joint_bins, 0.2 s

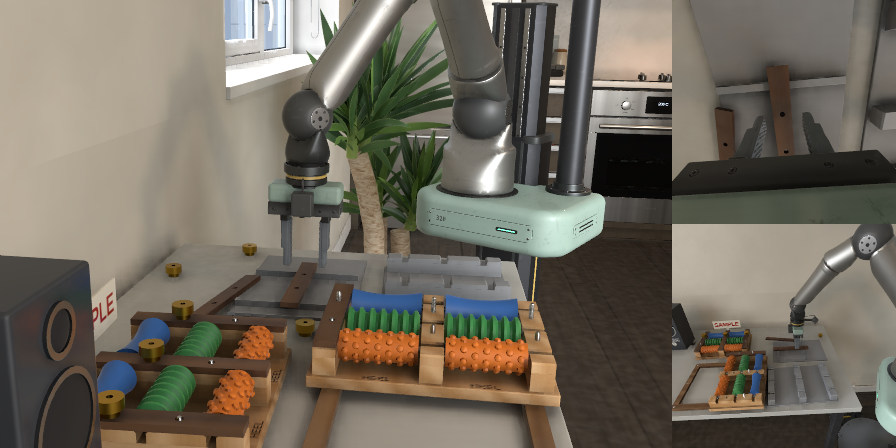R joints -10 36 -19 108 17 38 -49, 536 -44 52, 1 -1 -100, -50 87 -1, 45. Torso joints 479. Base. Camera 1411 676 409, -77 -58 -26, -61 80 2

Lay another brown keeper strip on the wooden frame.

131 134 131 128 130 123 126 104 128 128 128 128
